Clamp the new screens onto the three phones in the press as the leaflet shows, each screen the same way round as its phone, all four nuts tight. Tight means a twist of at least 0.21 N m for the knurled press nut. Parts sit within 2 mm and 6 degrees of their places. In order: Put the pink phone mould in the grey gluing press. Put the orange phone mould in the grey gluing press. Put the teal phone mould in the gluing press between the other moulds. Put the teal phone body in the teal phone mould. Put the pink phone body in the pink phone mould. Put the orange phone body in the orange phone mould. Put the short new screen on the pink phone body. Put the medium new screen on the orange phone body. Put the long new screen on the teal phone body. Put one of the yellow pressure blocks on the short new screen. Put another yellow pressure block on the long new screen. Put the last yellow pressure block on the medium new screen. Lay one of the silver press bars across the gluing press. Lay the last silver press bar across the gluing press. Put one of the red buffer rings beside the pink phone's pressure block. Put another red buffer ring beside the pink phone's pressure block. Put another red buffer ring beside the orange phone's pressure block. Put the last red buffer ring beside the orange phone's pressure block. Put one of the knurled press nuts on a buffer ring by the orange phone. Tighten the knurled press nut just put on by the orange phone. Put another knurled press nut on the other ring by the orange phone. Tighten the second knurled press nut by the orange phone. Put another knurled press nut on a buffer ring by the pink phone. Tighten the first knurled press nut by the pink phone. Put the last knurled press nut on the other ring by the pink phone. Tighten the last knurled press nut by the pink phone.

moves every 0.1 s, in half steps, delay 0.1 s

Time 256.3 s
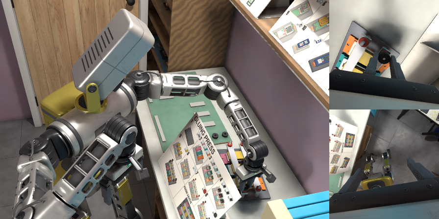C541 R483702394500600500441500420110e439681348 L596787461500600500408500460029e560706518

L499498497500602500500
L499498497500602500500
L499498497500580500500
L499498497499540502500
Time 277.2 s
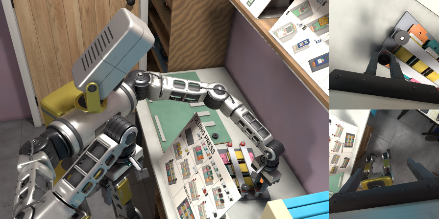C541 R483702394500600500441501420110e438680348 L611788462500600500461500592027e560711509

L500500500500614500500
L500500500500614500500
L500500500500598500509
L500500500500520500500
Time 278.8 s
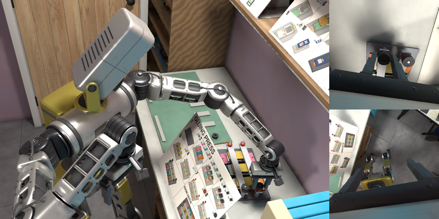C541 R483702394500600500441501420110e438680348 L611788462500600500401500488036e560710509

L500500500500386500500
L501500498500388500500
L500500500500388500500
L500500500500388500500
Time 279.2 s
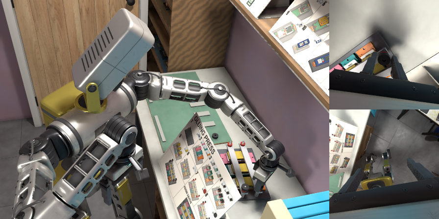C541 R483702394500600500441500420110e438680348 L611788462500600500443500418036e561709508

L500500500500388500500
L500500500500388500500
L500500500500386500500
L500500500500386500500
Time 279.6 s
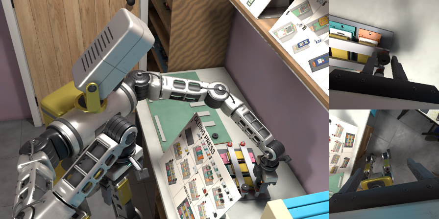C541 R483702394500600500441501420110e438680348 L611788462500600500522500403036e561709508

L500500500500388500500
L500500500500388500500e501490496
L500500500500396500500
L500498500500434500500
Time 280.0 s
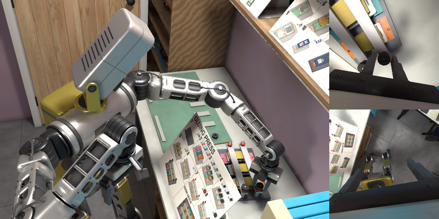C541 R483702394500600500441500420110e438680348 L611788462500600500587500451036e561708508

hold
L500500500500496500500
hold
hold
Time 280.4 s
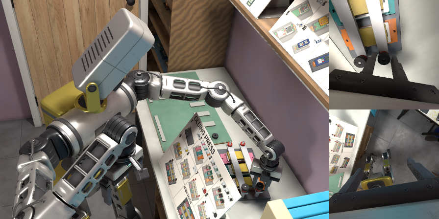C541 R483702394500600500441500420110e438680348 L611787462500600500595500469036e561707508

L500500500502548501488
L500500500502594501500
L500500500500610500500
L500500500498612499500
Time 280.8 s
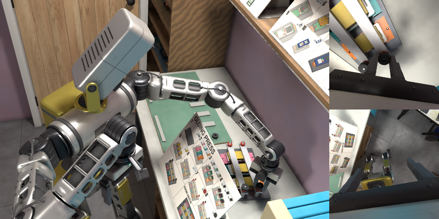C541 R483702394500600500441501420110e438680348 L611787462500600501573501432027e561708507

L500500500500614500500
L500500500500614500500
L500500500500612500500
L500500500500612500500
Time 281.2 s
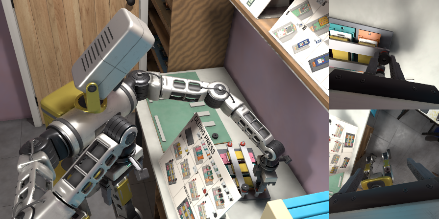C541 R483702394500600500441501420110e438680348 L611787462500600500498500400027e561709508

L500500500500612500500
L500500500500612500500
L500500500500612500500
L500500500500614500500
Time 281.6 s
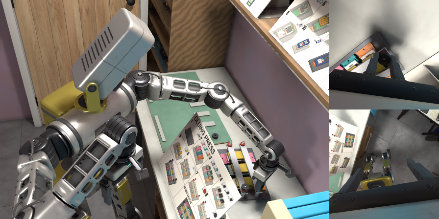C541 R483702394500600500441501420110e438680348 L611788462500600500425500434027e561709509

L500500500500614500500e500496500
L500500500500612500500
L500500500500612500500
L500500500500614500500
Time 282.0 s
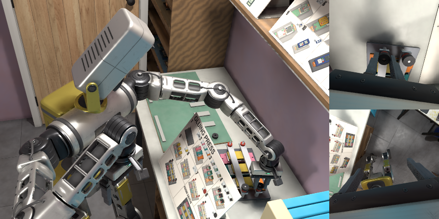C541 R483702394500600500441501420110e438680348 L611788462500600500401500512027e561709509

L500500500500614500500
L500500500500612500500
L500500500500612500500
L500500500500612500500
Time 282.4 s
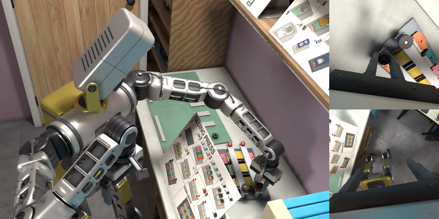C541 R483702394500600500441500420110e438680348 L611788462500600500442500582027e560710509

L500500500500612500500
L500500500500614500500
L500500500500614500500
L500498500500598500509
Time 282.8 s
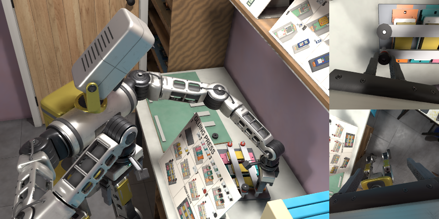C541 R483702394500600500441501420110e438680348 L611788462500600500522501597027e560711509

L500498500500520500500e501492498
L500500500500436500500
L500500500500394500500
L500500500500388500500
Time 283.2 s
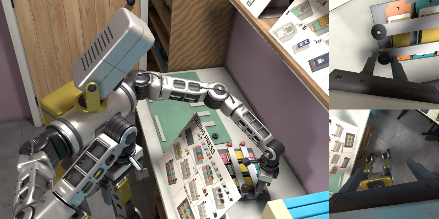C541 R483702394500600500441501420110e438680348 L611788462500600500519500598036e560710509

L500500500500388500500
L500500500500386500500
L500500500500386500500
L500500500500388500500
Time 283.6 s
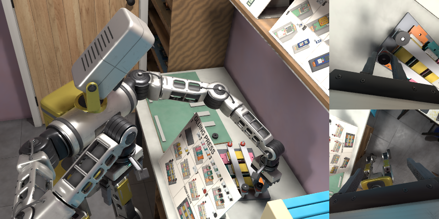C541 R483702394500600500441501420110e438680348 L611788462500600500439500579036e560710509

L500500500500388500500
L500500500500388500500
L500500500500388500500e501490498
L500500500500388500500
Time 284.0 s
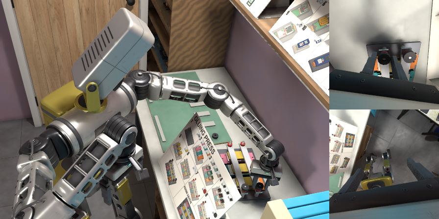C541 R483702394500600500441501420110e438680348 L611788462500600500400500509036e560710509

L500500500500388500500
L500500500500386500500
L500500500500386500500
L500500500500388500500
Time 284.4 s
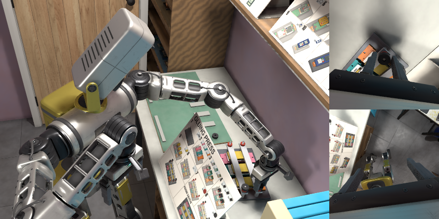C541 R483702394500600500441500420110e438680348 L611788462500600500427500431036e561709509

L500500500500388500500
L500500500500388500500
L500500500500388500500
L500500500500388500500
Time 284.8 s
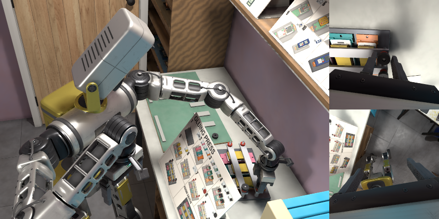C541 R483702394500600500441501420110e438680348 L611788462500600500502500400036e561709508

L500500500500386500500
L500500500500386500500
L500500500500388500500e502490494
L500500500500396500500
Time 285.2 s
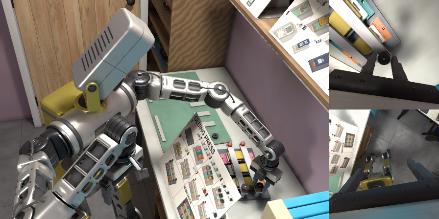C541 R483702394500600500441500420110e438680348 L611788462500600500576500435036e561709508

L500498500500434500500
L500500500500476500500
hold
hold
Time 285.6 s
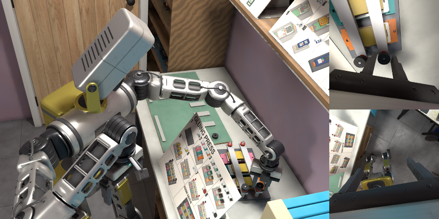C541 R483702394500600500441500420110e438680348 L611787462500600500595500469036e561707508

L498500499500546500488
L498500499500594500500
L500500500500612500500
L500500500500612500500
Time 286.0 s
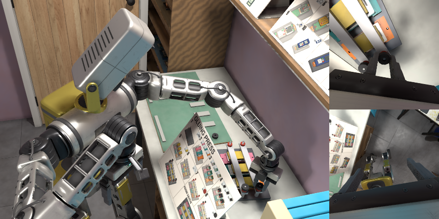C541 R483702394500600500441500420110e438680348 L611787462500600500573500432027e561708508

L500500500500612500500
L502500501500612500500
L502500501500614500500
L500500500500614500500
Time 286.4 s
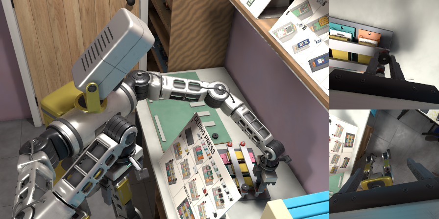C541 R483702394500600500441501420110e438680348 L611788462500600500499500400027e561709508

L500500500500612500500
L500500500500612500500
L500500500500612500500
L501500498500612500500
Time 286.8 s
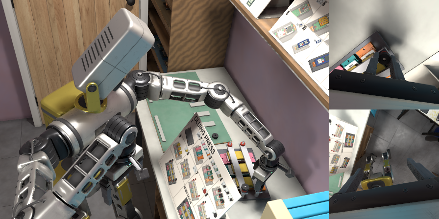C541 R483702394500600500441500420110e438680348 L611788462500600500425500434027e561709509

L501500498500614500500
L501500498500614500500e498496499
L501500498500612500500
L500500500500612500500
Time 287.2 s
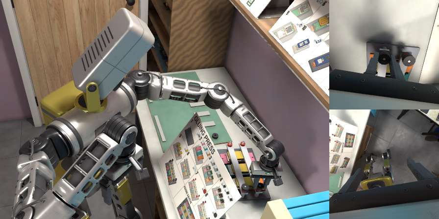C541 R483702394500600500441500420110e438680348 L611788462500600500401500512027e560710509

L500500500500614500500
L500498500500614500500
L498498499500612500500
L498498499500612500500
